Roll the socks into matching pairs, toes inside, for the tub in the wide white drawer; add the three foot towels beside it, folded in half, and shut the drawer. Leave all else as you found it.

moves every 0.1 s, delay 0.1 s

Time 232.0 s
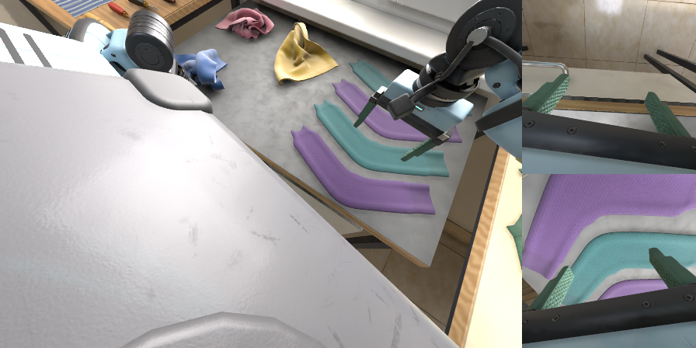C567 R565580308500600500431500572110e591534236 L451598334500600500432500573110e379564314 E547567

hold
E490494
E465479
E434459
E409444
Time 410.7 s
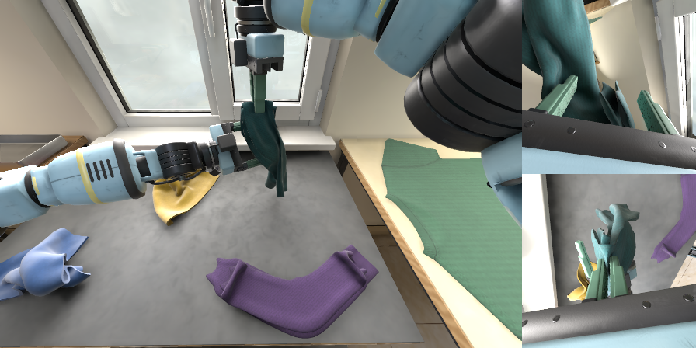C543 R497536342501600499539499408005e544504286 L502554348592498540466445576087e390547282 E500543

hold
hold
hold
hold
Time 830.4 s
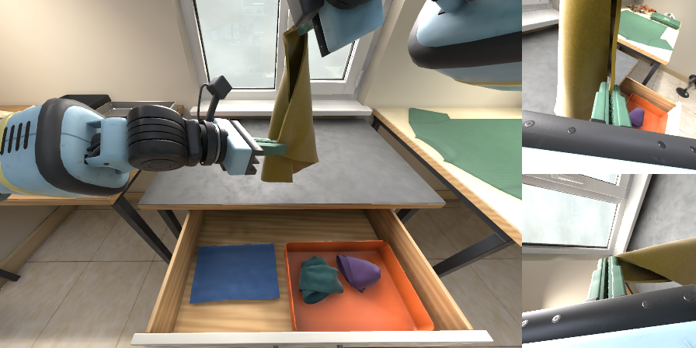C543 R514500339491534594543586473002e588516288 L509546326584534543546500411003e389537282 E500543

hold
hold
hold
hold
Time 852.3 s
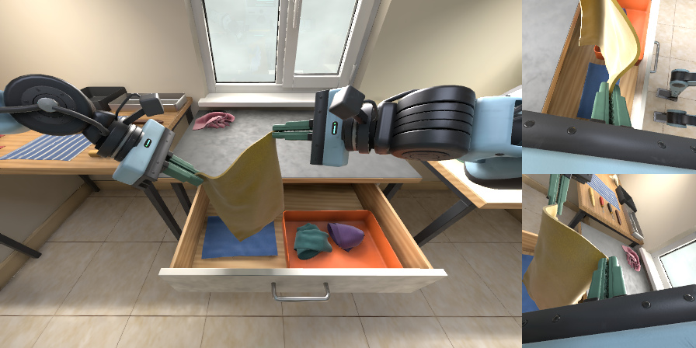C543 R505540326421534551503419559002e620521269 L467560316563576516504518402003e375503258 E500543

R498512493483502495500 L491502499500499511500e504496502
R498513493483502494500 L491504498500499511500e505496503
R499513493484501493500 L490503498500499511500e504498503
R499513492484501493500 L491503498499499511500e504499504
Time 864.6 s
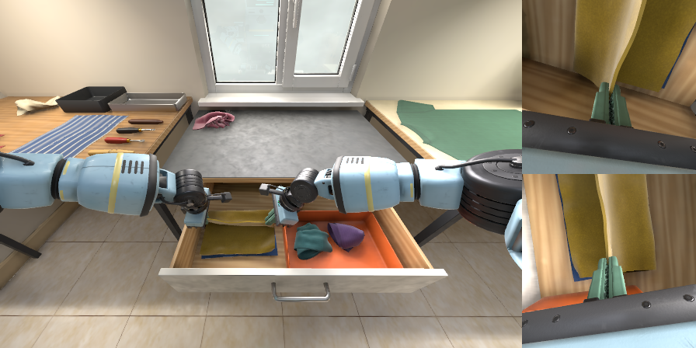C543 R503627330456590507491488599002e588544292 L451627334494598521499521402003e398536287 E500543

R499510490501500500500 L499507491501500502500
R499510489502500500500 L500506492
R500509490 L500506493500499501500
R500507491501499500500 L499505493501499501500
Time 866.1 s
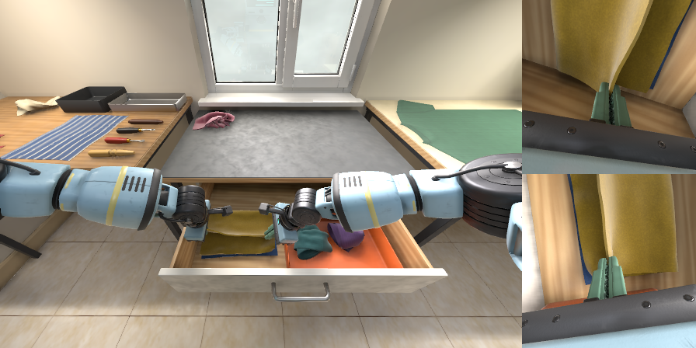C543 R503635322456589511491484598002e588545291 L451632327491597522499522403003e398538287 E500543

R500502495500499500500e498497501 L500500495500500501500
R500502494500498500500e500498500 L500500493
R499502493e502502499 L500500493
R500503493500499500500e504506498 L500500493
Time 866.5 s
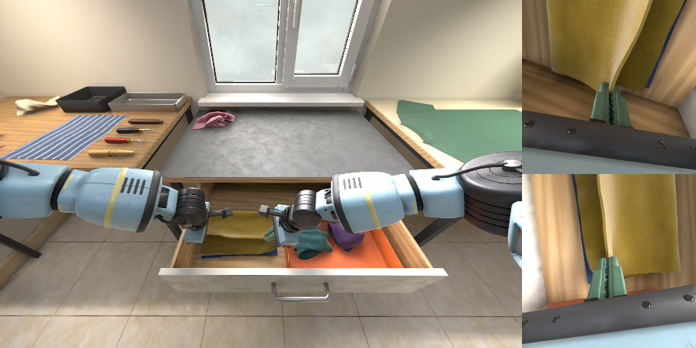C543 R503635320456589510489484598002e588545291 L451633325490597522499522403003e397538287 E500543

R499503493500498500500e504508498 L500500492
R499502493e504507498 L499500493
R500502494501499500500e504505498 L499500495
R500501497 L500500497
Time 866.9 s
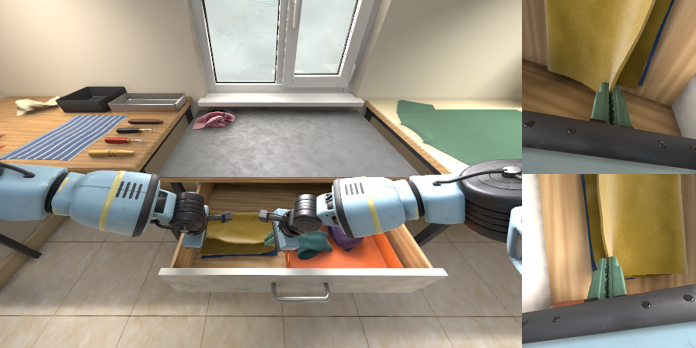C543 R503637317456589509488484598002e590548291 L451632322490597522499522402003e396537286 E500543

L500500498
hold
hold
hold
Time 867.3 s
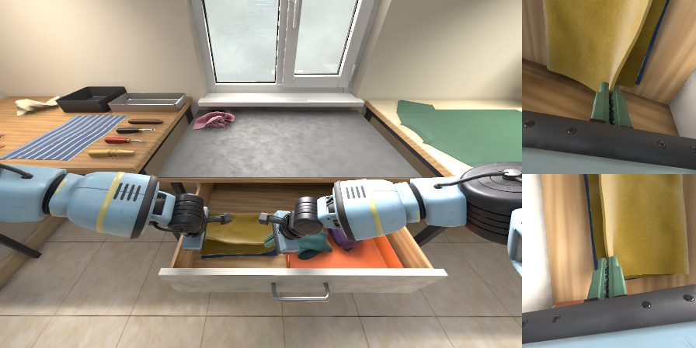C543 R503637317455589510487483598002e590548290 L451633321490597522499522402003e396537286 E500543

R500500500500500500528 L500500500500500500527
hold
hold
hold
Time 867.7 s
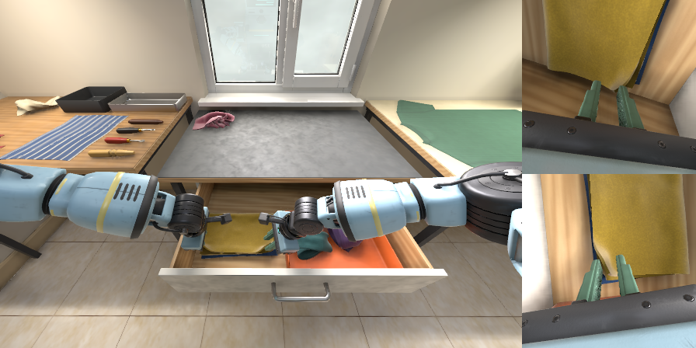C543 R503637317455589510488483598029e590548290 L451633321490597522499522402030e396537286 E500543

hold
hold
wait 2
R500497500500500500493 L500497500500500500479
R500491500 L500491500
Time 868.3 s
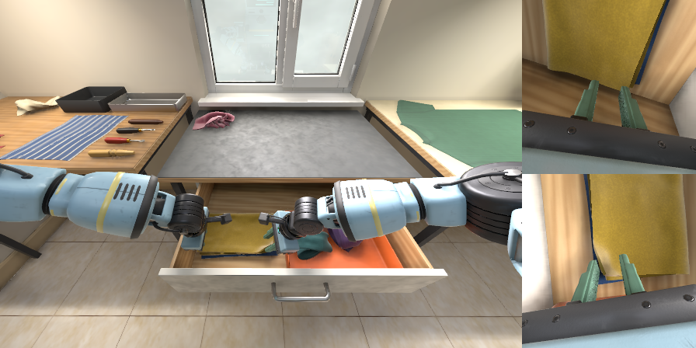C543 R503637316455589510487483598029e590548290 L451632321490597522499522402030e396537286 E500543

R500484500 L500484500
R500478499 L500477500500500500513e499484498
R500473500500499501509 L501473501501499499522
R500469501501498503500e510483497 L501471502503497496500
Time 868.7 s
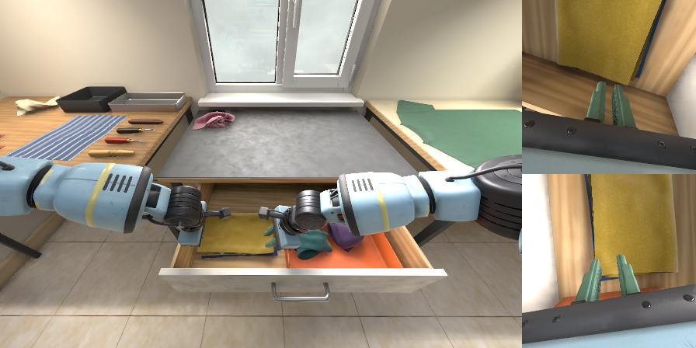C543 R503629316455589510487483598023e592545290 L451625321490597522499523403018e395533285 E500543

R502468501502498505510e516485494 L500471503506495493506
R503468501502497507500e518488492 L499470504508494492500
R506468502502496508503 L498471505508493491500
R508468503503496508500 L497472507508493490500
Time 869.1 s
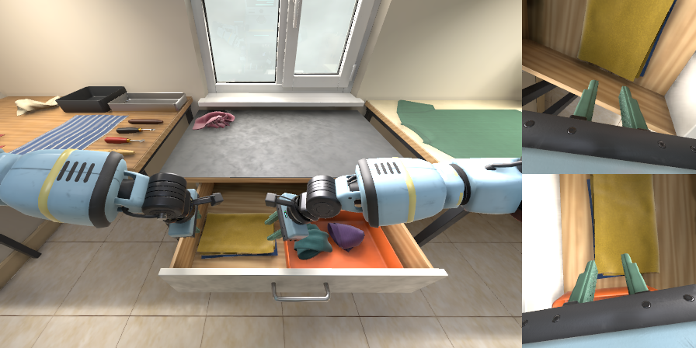C543 R504613317446584510485478596039e601537286 L450609323500595533512532406031e386526279 E500543

R511469503503497507504 L496472508508493490500
R513469504502497507500 L494473508509493491500e481494482
R516469505502497508503 L493474509509493491503e482496482
R519470505503497508500 L492475510508493490500e482497481
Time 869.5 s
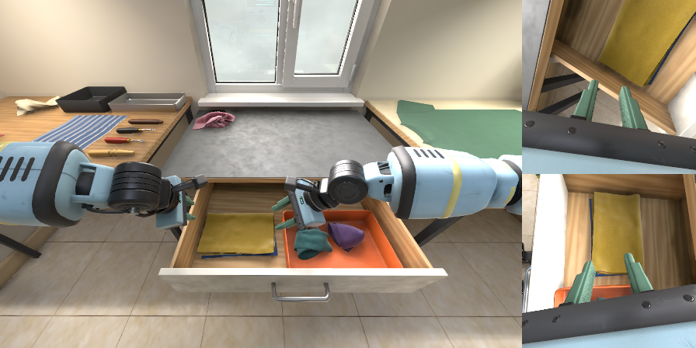C543 R510599319437576511483472595046e612536279 L448597326509589545527542413034e377524271 E500543

R519472505503496507503 L491477510508494491500
R518475505502497507500 L491479510507494492500
R517480504501498506500 L492484509506495493500
R514485503501498504500 L494488507505497495500
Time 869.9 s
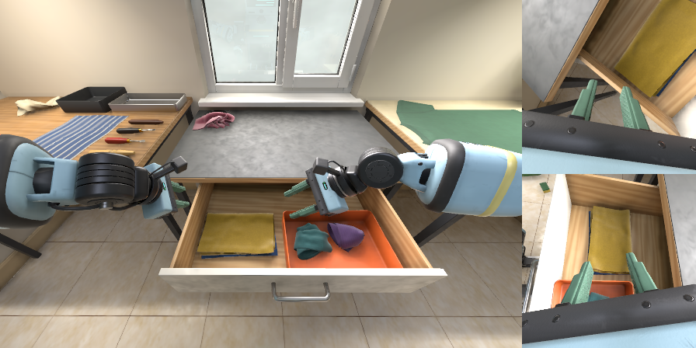C543 R518588321429569511482467593049e621537272 L444588330515582556540546421034e371525263 E500543

R508490502501498503500 L496493504503498497500
L498497502
R501500501500500500500
hold
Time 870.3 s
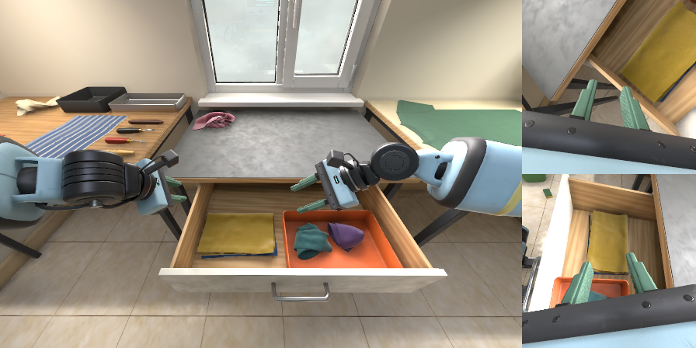C543 R520585322427567510481466592049e622538270 L443586331517580558542547423034e369525262 E500543

hold
B504500500
B513501500
B527502499
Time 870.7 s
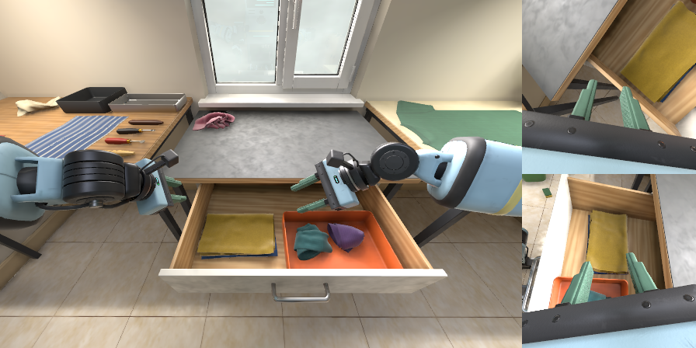C543 R521585322427567511481465592049e622538271 L443586332516580558542548423034e369526263 E500543

B540503499
B551503499
B557504498
B560504498
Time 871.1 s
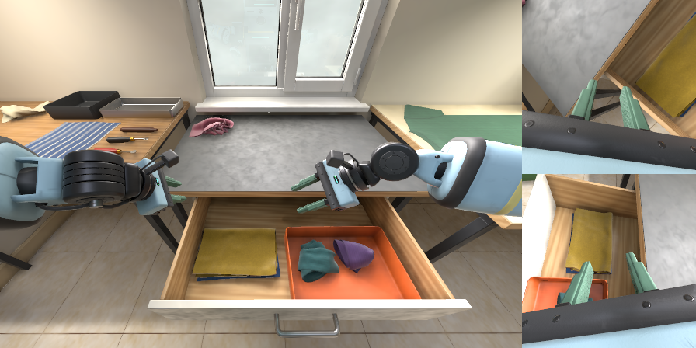C543 R521585322427568511482466592049e622538267 L443586331516580558542547423034e370525259 E500543

B559504498
B554504499
B546503499
B535502499
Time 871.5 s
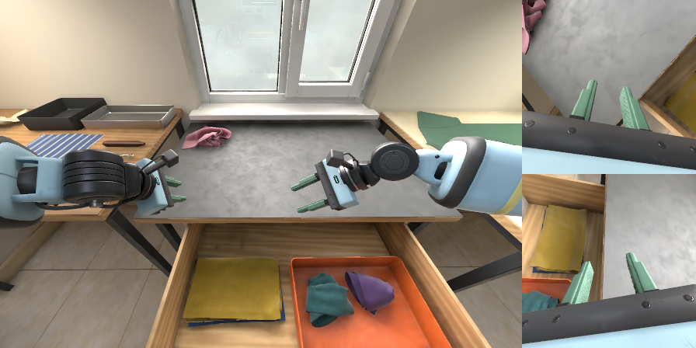C543 R521586322427568510481466592049e622538267 L443587331516580558542547423034e370525259 E500543

R500499498 B522502499
B509501500
hold
hold
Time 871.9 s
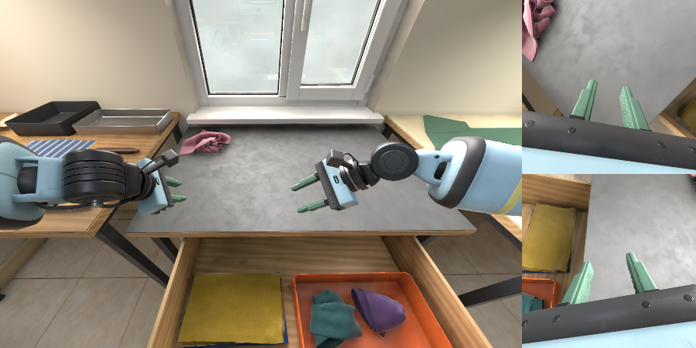C543 R521585322427568510481466592049e622538270 L443587331516580558542547423034e370525262 E500543

hold
hold
hold
hold
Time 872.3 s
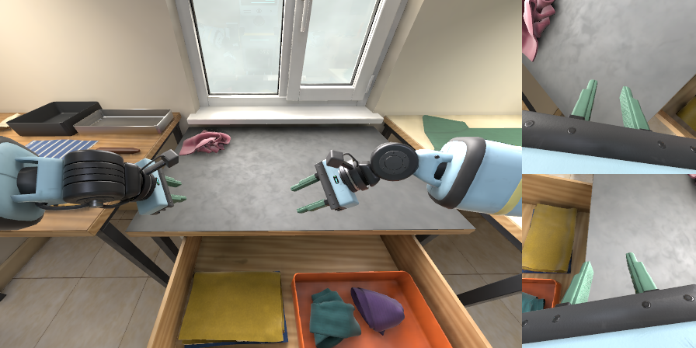C543 R520585322427568510481466592049e622538270 L443586331516580558542547423034e370525262 E500543

hold
Le501494500
Le503491501
Le504487501
L501500501500501499496
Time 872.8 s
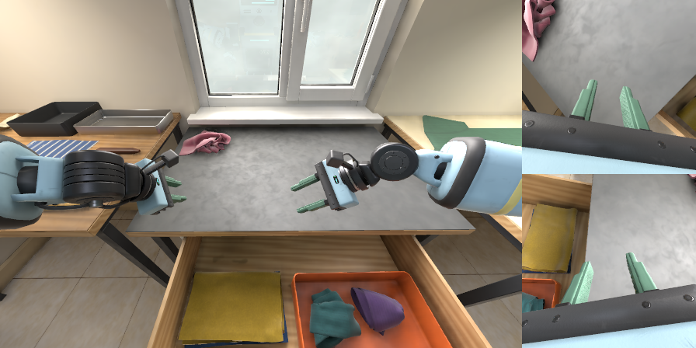C543 R521586322427568510481466592049e622538270 L443587331516580558542547423034e370522262 E500543

L504500504499503496500
L507500507498504492500
L510500509498505489500
L511499511499506487500
